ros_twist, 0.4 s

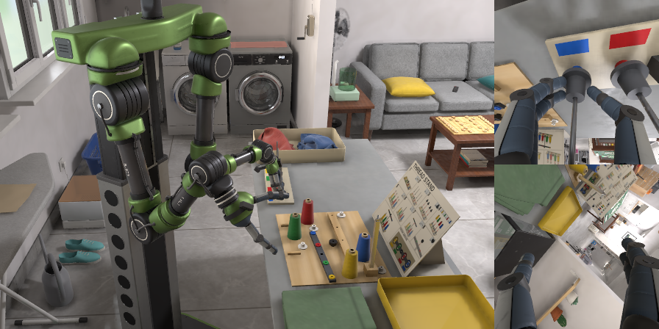R 541 -169 1230, 62 61 -50, -20 73 65, 126, tips 0 -75 146, 12 74 147, -12 74 147. L 187 579 868, 32 8 -94, -28 96 -1, 31, tips 0 24 145, 12 -23 147, -12 -23 146. Base. Camera 1007 -1124 1932, -45 77 -45, 87 50 0

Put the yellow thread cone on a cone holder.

right_twist: {linear: {x: 0.000, y: 0.000, z: 0.000}, angular: {x: 0.00, y: 0.00, z: 0.00}}
right_gripper: {position: 0.126}
right_thumb: {thumb_x: 0.000, thumb_y: 0.000, thumb_z: 0.000}
right_index: {index_x: 0.000, index_y: 0.000, index_z: 0.000}
right_middle: {middle_x: 0.000, middle_y: 0.000, middle_z: 0.000}
left_twist: {linear: {x: 0.000, y: 0.000, z: 0.031}, angular: {x: 0.00, y: 0.00, z: 0.00}}
left_gripper: {position: 0.052}
left_thumb: {thumb_x: 0.000, thumb_y: 0.023, thumb_z: -0.001}
left_index: {index_x: 0.000, index_y: -0.022, index_z: -0.001}
left_middle: {middle_x: 0.000, middle_y: -0.025, middle_z: 0.000}
cmd_vel: {linear: {x: 0.000, y: 0.000}, angular: {z: 0.000}}
